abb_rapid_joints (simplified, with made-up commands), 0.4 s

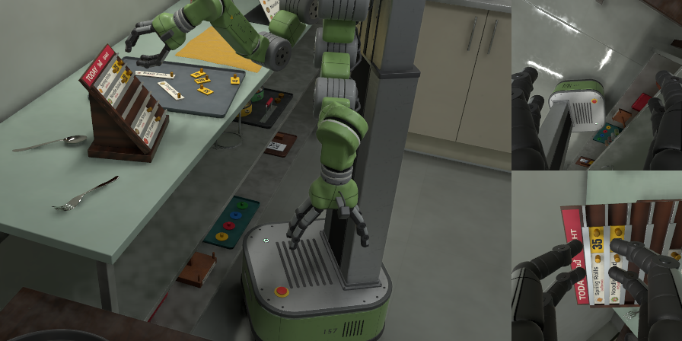R joints -37 -9 47 99 98 121 -7, 544 -53 235, 75 -24 -61, -58 19 -79, 30, tips 19 -23 146, 18 23 147, -18 22 146, -18 -22 146. L joints 75 -21 80 54 119 149 -140, 186 583 90, 0 0 -100, 100 -8 0, 126, tips 18 74 147, 18 -74 147, -18 -74 147, -18 74 147. Torso joints 649. Base. Camera 549 1551 927, -17 -81 -56, -98 18 4
T_ROB_R: MoveAbsJ [-36.7,-8.6,46.6,99.0,98.0,120.8,-7.2], v10, fine, tool0;
T_ROB_R: g_MoveTo 29.5;
T_ROB_R: Set_thumb [18.6,-22.8,146.4];
T_ROB_R: Set_index [18.4,22.7,146.8];
T_ROB_R: Set_middle [-18.4,21.9,146.3];
T_ROB_R: Set_ring [-18.4,-22.0,146.2];
T_ROB_L: MoveAbsJ [74.8,-20.9,80.5,53.6,119.4,148.5,-139.9], v10, fine, tool0;
T_ROB_L: g_MoveTo 126.1;
T_ROB_L: Set_thumb [18.4,74.0,146.6];
T_ROB_L: Set_index [18.4,-74.1,146.5];
T_ROB_L: Set_middle [-18.4,-74.1,146.5];
T_ROB_L: Set_ring [-18.4,74.1,146.5];
Set_torso [648.6];
Set_base [0.0,0.0,0.0];

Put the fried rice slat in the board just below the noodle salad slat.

T_ROB_R: MoveAbsJ [-37.2,-8.8,47.2,99.0,97.0,121.8,-7.8], v10, fine, tool0;
T_ROB_R: g_MoveTo 29.4;
T_ROB_R: Set_thumb [18.6,-22.9,146.3];
T_ROB_R: Set_index [18.4,23.0,146.8];
T_ROB_R: Set_middle [-18.4,22.0,146.2];
T_ROB_R: Set_ring [-18.4,-21.6,146.3];
Set_base [0.0,-0.1,0.0];
